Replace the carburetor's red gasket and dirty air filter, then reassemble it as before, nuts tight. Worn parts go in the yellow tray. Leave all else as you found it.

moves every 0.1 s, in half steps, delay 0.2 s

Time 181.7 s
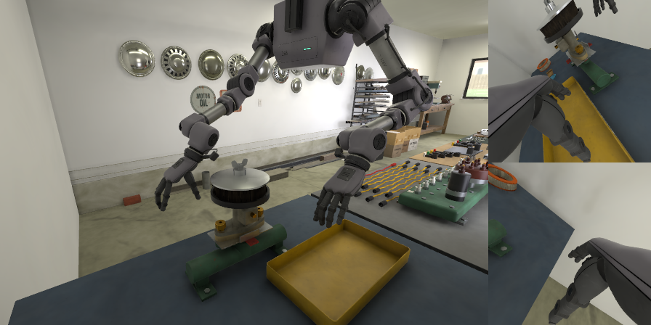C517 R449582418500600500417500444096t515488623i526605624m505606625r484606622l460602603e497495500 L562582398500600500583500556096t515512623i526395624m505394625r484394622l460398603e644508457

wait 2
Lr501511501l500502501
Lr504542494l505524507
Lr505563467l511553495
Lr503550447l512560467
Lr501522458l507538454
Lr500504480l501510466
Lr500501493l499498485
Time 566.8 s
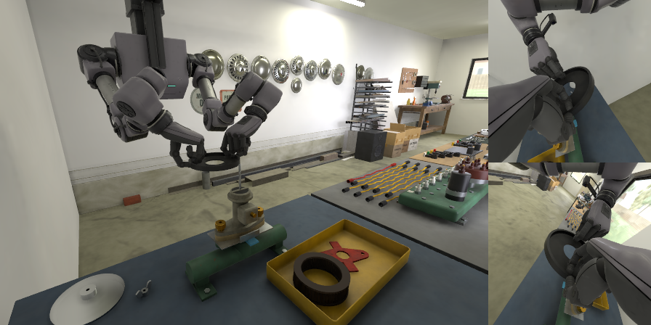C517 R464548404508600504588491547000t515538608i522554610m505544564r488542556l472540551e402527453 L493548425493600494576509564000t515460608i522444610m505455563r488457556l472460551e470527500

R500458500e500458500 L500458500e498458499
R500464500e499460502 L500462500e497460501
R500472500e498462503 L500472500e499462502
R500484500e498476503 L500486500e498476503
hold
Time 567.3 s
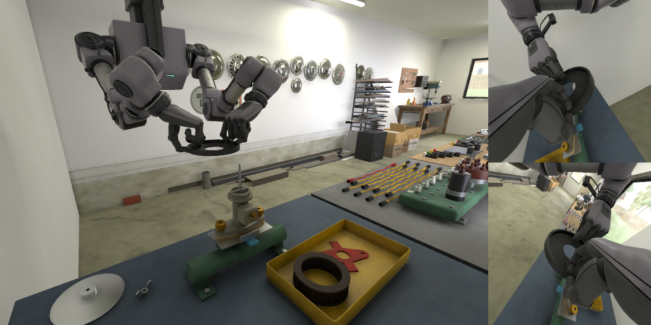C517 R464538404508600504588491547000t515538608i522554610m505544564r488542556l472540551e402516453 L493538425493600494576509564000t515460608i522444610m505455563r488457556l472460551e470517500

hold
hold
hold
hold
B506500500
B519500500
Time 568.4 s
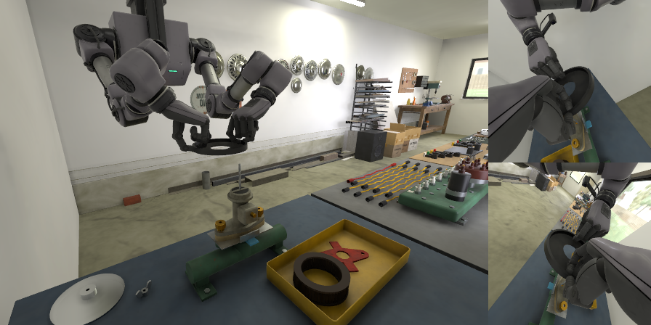C517 R471536394508600504588491547000t515538608i522554610m505544564r488542556l472540551e409513443 L500536414493600494576509564000t515460608i522444610m505455563r488457556l472460551e477514490

B538500500
B524500500
hold
hold
hold
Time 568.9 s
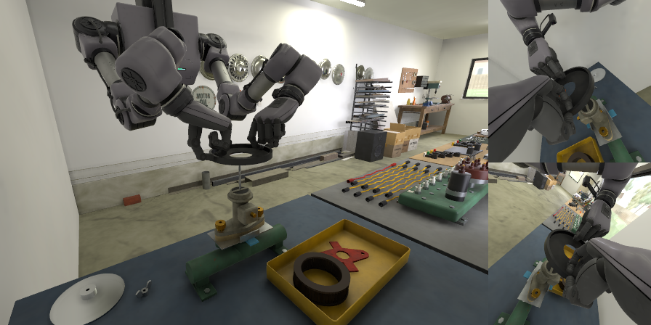C517 R484535374508600504588491547000t515538608i522554610m505544564r488542556l472540551e422513424 L514535394493600494576509564000t515460608i522444610m505455563r488457556l472460551e490513470

hold
hold
hold
R500514500 L500514500
R499530502 L500530500
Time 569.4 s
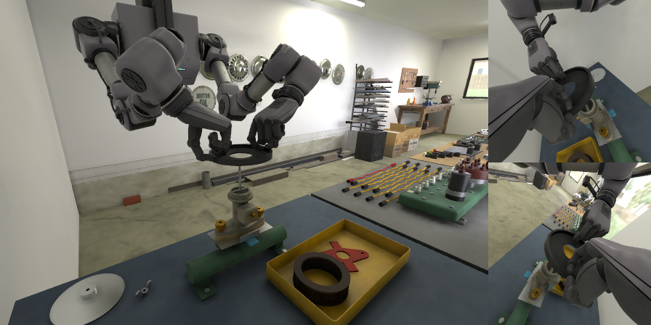C517 R484536375508600504588491547000t515538608i522554610m505544564r488542556l472540551e422513424 L513536395493600494576509564000t515460608i522444610m505455563r488457556l472460551e490514470

R499542504 L501544503
R499548504501500503500t506525482i498474477m500501499r500501500l500501500 L501548503
R501548503 L501548503502500501500
R499544502 L499546502
R499534502 L499534502
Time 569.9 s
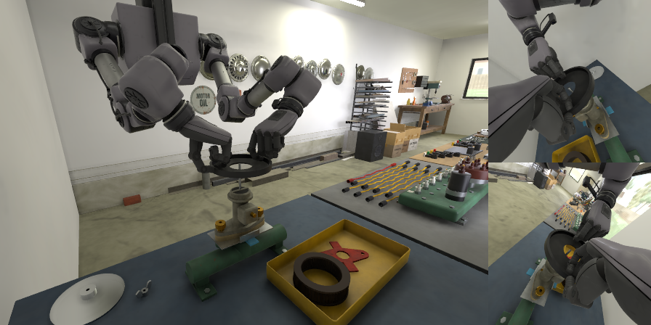C517 R484544375507600504588492547000t515538608i522555610m505545563r488542556l472540551e421515426 L513544395493600494576509564000t515460608i522444610m505455563r488457556l472460551e490516472

R500522500 L500522500
R502510501 L501510498
R500502500 L500502500
hold
L500500500
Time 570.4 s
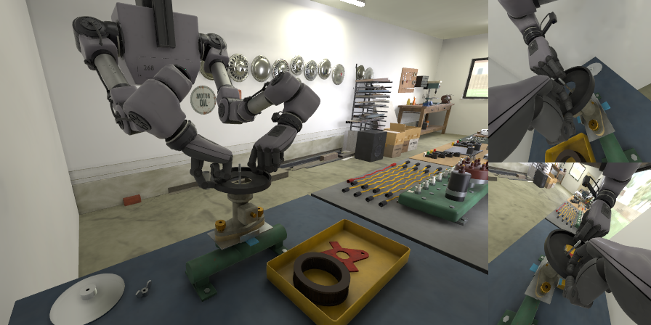C517 R484552376507600505588492547000t515538609i522554610m505545563r488543556l472541551e420517427 L513553395492600495576509564000t515460608i522444610m505455563r488457556l472460551e489517474

hold
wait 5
L497498501
hold
hold
hold
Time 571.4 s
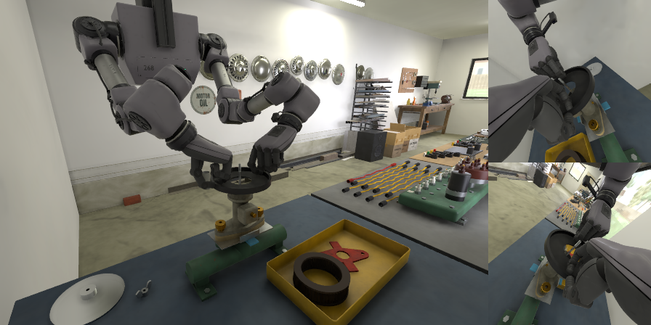C517 R483552376507600504588492547000t515538609i522554610m505545563r488543556l472541551e420517427 L513553396492600495576509565000t515460608i522444610m505455563r488457556l472460551e489517474

R504512498507498504500 L502512497507502504500
R505526496513500509500 L503526495513502509500
R504530498517500511500 L503528495516502508500
R502528501513498509500 L500526500514502507500
R498524506503498502500 L496522507503502502500
R496516509493500496500 L494514508493502496500t506475483i498526476
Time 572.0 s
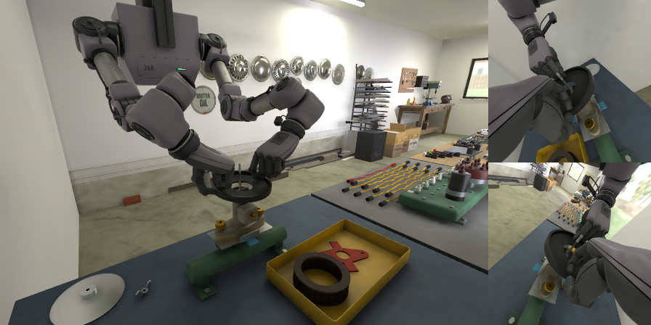C517 R484557375501599514589493546000t515538609i521554610m505545563r488543556l472541551e421512422 L513558395487599504576507565000t515460608i522444610m505455563r488457556l472460551e493512470

R495516511485500490500 L494516508485502490500
R497514505482498488500 L496516502483502489500
R499512502488498492500 L499512502490500491500
hold
hold
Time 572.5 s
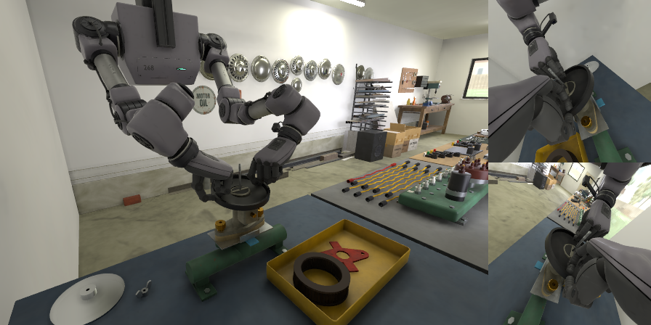C517 R483560377506600506588491546000t516538608i521554610m505545563r488543556l472541551e419518427 L513561396491600497576509564000t515461608i522445609m505455563r488457556l472460551e489517474

R500500500 L500498500
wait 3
R500500500500500500500t505522485i498478481 L500500500500500500500t506477485i499522482
Rt502510494i499489493 L500502500t502490495i499510494
R498502499t500499500i500500501 Lt500501500i500499500
Ri500501500 L499502502499502502500
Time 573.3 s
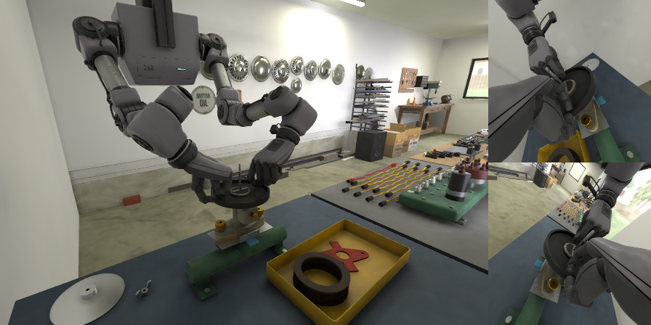C517 R483562377507600505588491547000t516538609i521554610m505545563r488543556l472541551e418519428 L513562396493600495576508565000t515461609i522445609m505455563r488457556l472460551e488519475

Rt500499500 Lt500501500
R500502500t500499500i500502500 Lt500501500i500499500
Rt500497500i500503500 Lt500503500i500497500
Rt500493500i501507500m500499502r500499502l500499502 Lt500508500i500493500m500501502r500501502l500501502
Rt500491500i501510500m500498506r500499505l501498505 Lt501510500i501491501m500501506r500502506l500501504
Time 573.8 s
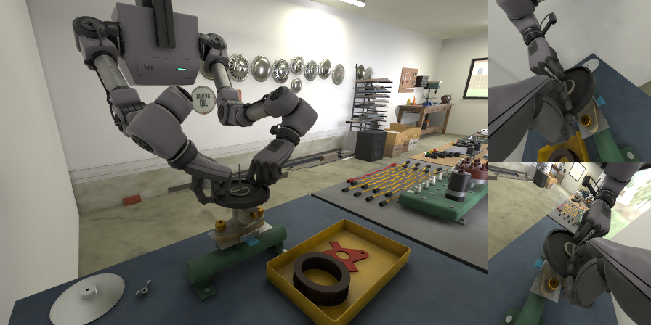C517 R483562377507600505588491547000t516536608i522556610m505545563r488543556l472541551e418518428 L513562397493600495576509564000t515463609i522443609m505455563r488457556l472460551e488519475

Rt500490501i501510500m500498507r500499505l501498506 Lt500512501i501489501m500502507r500503507l500501505
Rt500490500i501510500m500499507r500499506l500498505 Lt500511500i501489500m500501507r500502506l500501505
Rt500490501i501510500m500500506r500499505l500499503 Lt500511500i501489500m500500505r500501504l500501504
Rt500489501i501510501r500499504l500500502 Lt501511502i501489504m500499504r500500503
Rt500489506i501511506r500499502 Lt501510506i501489509
